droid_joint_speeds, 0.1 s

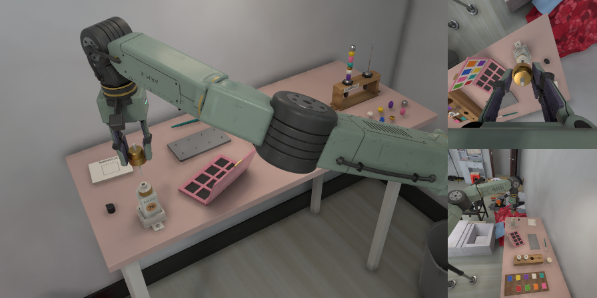R joints -75 114 97 56 67 98 -132, 671 457 199, 0 1 -100, 49 87 1, 36. Torso joints 579. Base. Camera -4 620 728, 68 -38 -63, -53 -85 -7

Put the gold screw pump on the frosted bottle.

[0.01, -0.03, 0.02, -0.02, 0.02, -0.02, 0.02, 0.78, 0.000, 0.000, 0.000, 0.00]
